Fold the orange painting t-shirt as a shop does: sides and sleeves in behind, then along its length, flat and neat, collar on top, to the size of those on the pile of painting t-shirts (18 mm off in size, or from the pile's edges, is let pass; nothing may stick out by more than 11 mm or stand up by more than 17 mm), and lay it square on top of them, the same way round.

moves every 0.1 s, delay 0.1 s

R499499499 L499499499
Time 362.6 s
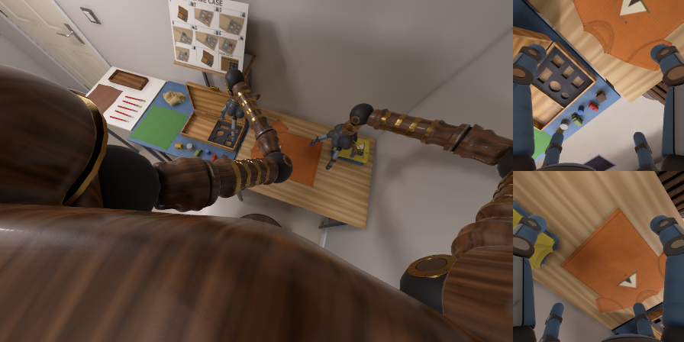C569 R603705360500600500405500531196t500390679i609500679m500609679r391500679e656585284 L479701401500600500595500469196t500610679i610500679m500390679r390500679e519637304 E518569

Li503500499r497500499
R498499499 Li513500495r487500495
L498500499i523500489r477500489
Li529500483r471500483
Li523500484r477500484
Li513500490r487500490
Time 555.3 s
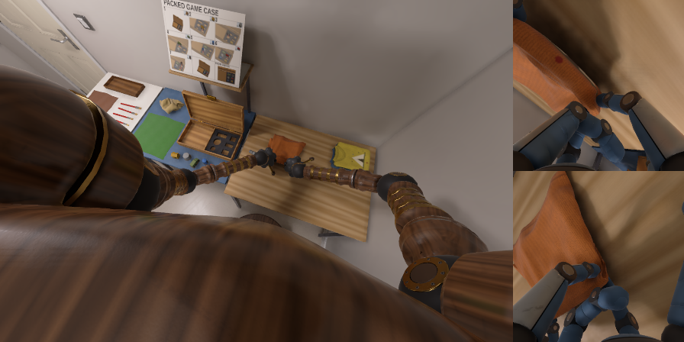C569 R564771367507586550471550418005t500490679i640500661m497514680r526500613e618637286 L525771380525586544472550418002t500508677i474500614m502487679r360500660e427664300 E518569

hold
Lt500510502m498495500
hold
Lt500510502
Lt500510501m499495500
Lt500510501m500495500
Lt500510501m500495500
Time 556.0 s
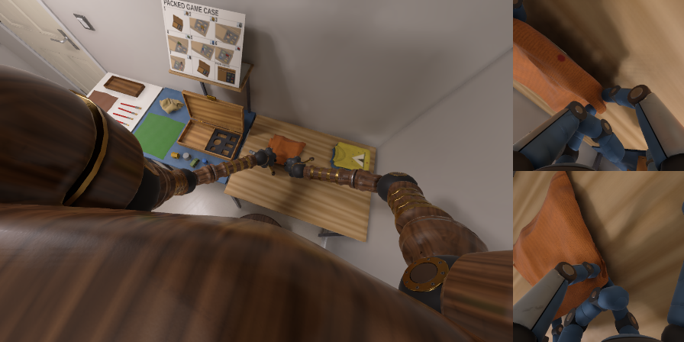C569 R564771367507586550471550418005t500490679i640500661m497514680r526500613e618637286 L525771380525586544472550418021t500522680i474500614m500481679r360500660e427664300 E518569

Lt500510501m500495500
Lt500510500m500495500
Lt500509500m500495500
Lt500504499m500495500
Lt500499498m500495500
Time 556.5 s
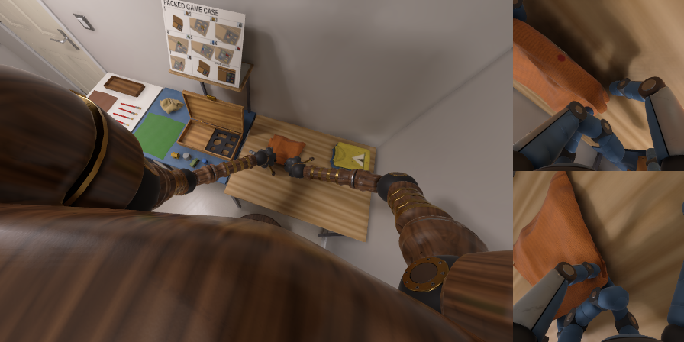C569 R564771367507586550471550418005t500490679i640500661m497514680r526500613e618637286 L525771380525586544472550418044t500538680i474500614m500474679r360500660e427664300 E518569

Lt500497497m500495499
Lt500500499m500495499
Rt500490502m503505501 Lm500494500
Lm500494501
Rt500490502m502505501 Lt500501501m500495501
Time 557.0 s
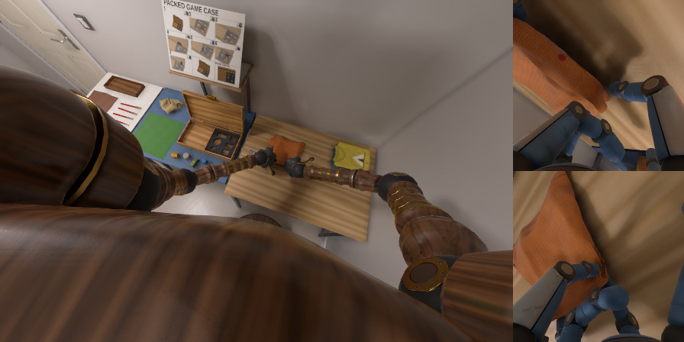C569 R564771367507586550471550418011t500486679i640500661m499516680r526500613e618637286 L525771380525586544472550418051t500537678i474500614m500466678r360500660e427664300 E518569

Rt500490501m500505500
Rt500490501m500505500
Rt500490501m500505500
Rt500490500m500505500
Rt500490500m500505500
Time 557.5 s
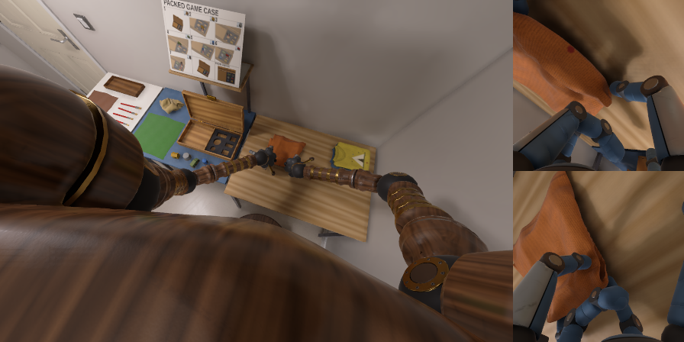C569 R564771367507586550471550418034t500469681i640500661m500523681r526500613e618637286 L525771380525586544472550418055t500538679i474500614m500463679r360500660e427664300 E518569

Rt500492500m500505500
Rt500497499m500505500
Rt500501498m500505500
Rt500502498m500505500
Rm500505500
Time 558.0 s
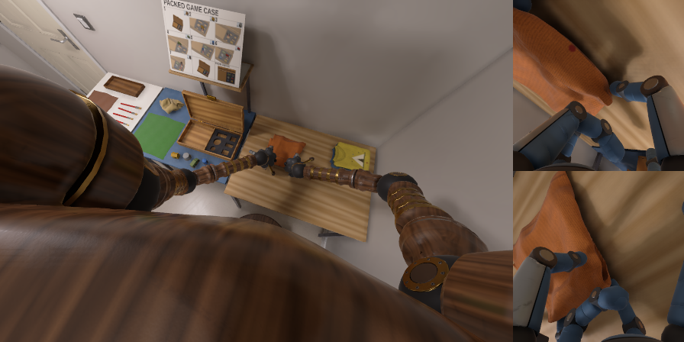C569 R564771367507586550471550418049t500462680i640500661m500530680r526500613e618637286 L525771380525586544472550418055t500538679i474500614m500463679r360500660e427664300 E518569

Rm500505499
R499498495m500505499 L498498495
R497497491 L497497491500499500500
R496495488499500500500 L496495488499499500500
R496493486497500501500 L496492486498500501500
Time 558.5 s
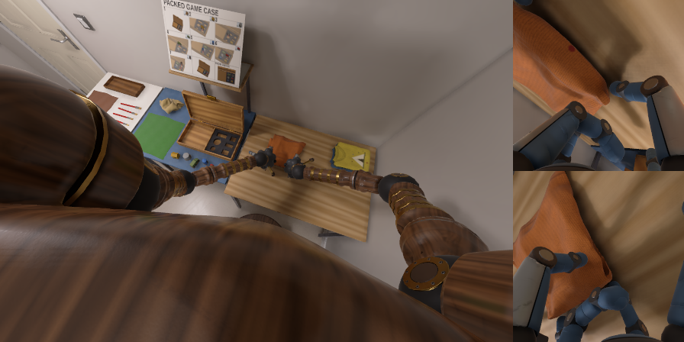C569 R563770364507586550471550418054t500463679i640500661m500537679r526500613e619637285 L524771378525587544472550418055t500538679i474500614m500463679r360500660e426664299 E518569

R496490487496500501500 L495489487496500502500
R496487488495500502500 L496487488495500502500
R497483490494500502500 L496483490494500502500
R498479492493500502500 L497479492493500502500
R498479496492499503500 L499478496492500502500
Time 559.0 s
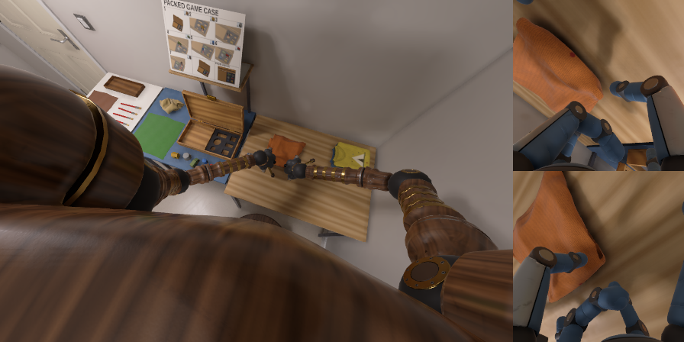C569 R561763358504590542470542414055t500463679i640500661m500537679r526500613e625632287 L522763371522591536471542414055t500538679i474500614m500463679r360500660e421663300 E518569

R499480500492500503500 L500480501492500503500
R501482504493500502500 L501482504493501503500
R502484506493500502500 L502484505493501502500
R502486506494500502500 L502486506494500502500
R502488505495500502500 L502489505495500502500
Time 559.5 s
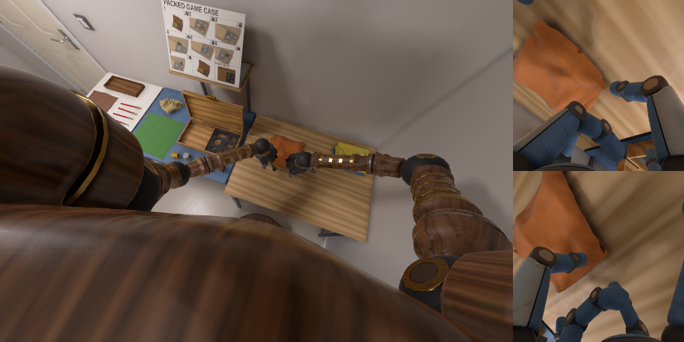C569 R561754359500595530468529410055t500463679i640500661m500537679r526500613e629621295 L522754372518596523469528409055t500538679i474500614m500463679r360500660e421660306 E518569

R501493503 L501493502
hold
L499499499
hold
R500499499499500500500
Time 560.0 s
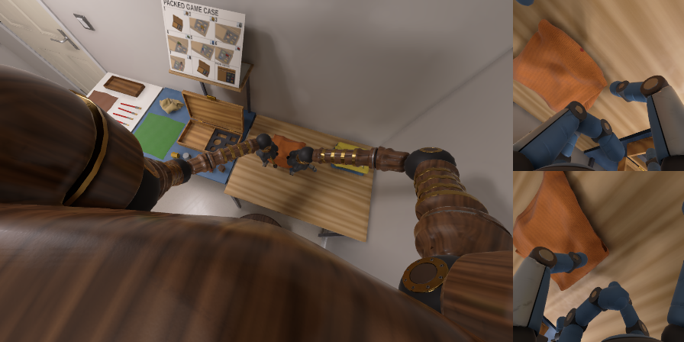C569 R562752360498596527468525409055t500463679i640500661m500537679r526500613e629616298 L522752374516597520468524408055t500538679i474500614m500463679r360500660e422659309 E518569

L500499499
hold
Re502501502 Le499504505
Re504503503 Le498508506
R500498499e505504502 L500498499e498511505
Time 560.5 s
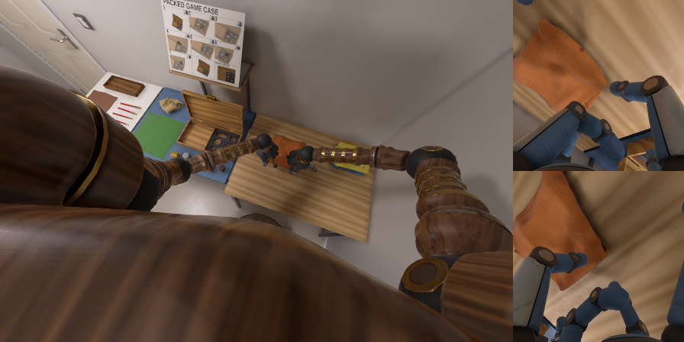C569 R562750360498597526468524408055t500463679i640500661m500537679r526500613e629614299 L522750374516597520468525408055t500538679i474500614m500463679r360500660e422658309 E518569

Re505504502 Le498511504
Re505505503 Le498513504
Re506506503 Le498515504
Re506507502 Le498516505
Re506507503 Le498517505
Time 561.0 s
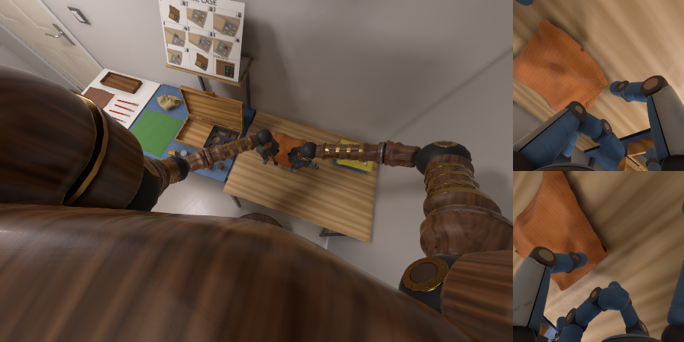C569 R562741360498597526468524408055t500463679i640500661m500537679r526500613e633609299 L522741374517597520468525408055t500538679i474500614m500463679r360500660e420657311 E518569

Re506506503 Le498518505
R499499499e506507503 Le499518505
Re506507503 Le499517505
Re505507502 Le499517506
Re505507502 Le499517506
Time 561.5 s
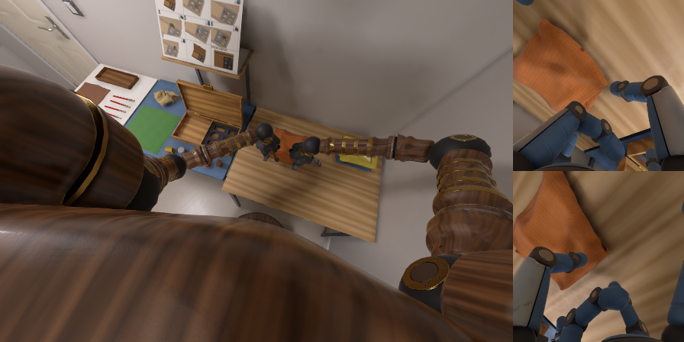C569 R562730360498597526468524408055t500463679i640500661m500537679r526500613e637602300 L522730374517596520468525408055t500538679i474500614m500463679r360500660e418655312 E518569

Re505507502 Le500517506
Re505507502 Le500517506
Re504506502 L500500499e501515506
R499500499e503505502 Le501513505
Re502504502 Le501510504
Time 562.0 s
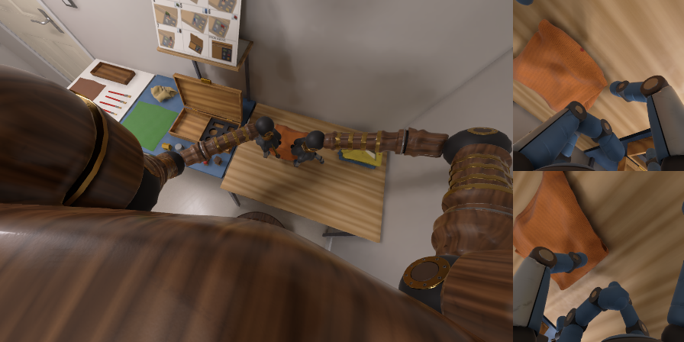C569 R562719360498597526468524408055t500463679i640500661m500537679r526500613e640595300 L522719374517597520468525408055t500538679i474500614m500463679r360500660e416654315 E518569

R500500499e501503502 L499500499e501508504
Le502505503
L500500499
R499500499
hold
hold
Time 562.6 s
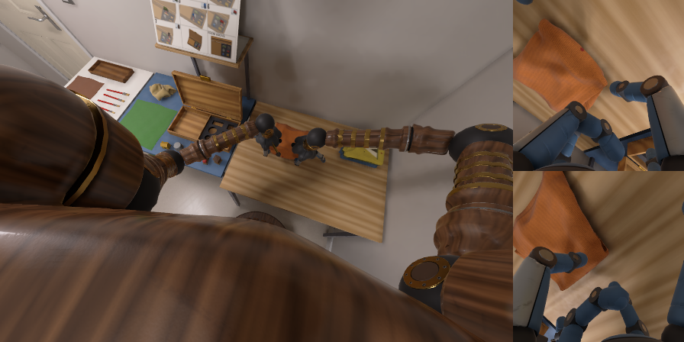C569 R562716360498597526468524408055t500463679i640500661m500537679r526500613e641593301 L522716374517597520468525408055t500538679i474500614m500463679r360500660e416654316 E518569

hold
Re502507496
Re504518488
Re505525482
Re504527480
Re502529479
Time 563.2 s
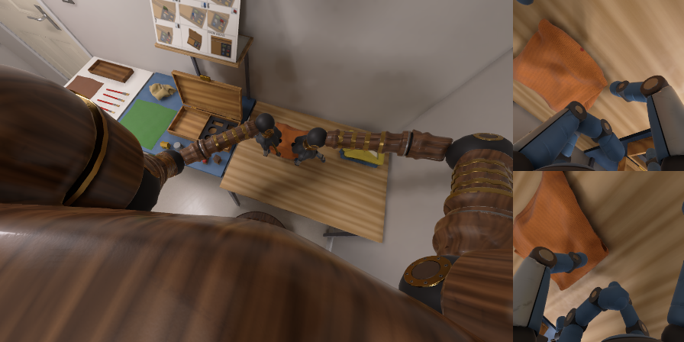C569 R562715360498597526468524408055t500463679i640500661m500537679r526500613e643599296 L522715374517597520468525408055t500538679i474500614m500463679r360500660e416654316 E518569

R500500499501500500500e501528479
Re499528479
R499500499e497528480
Re495528480
Re493529480
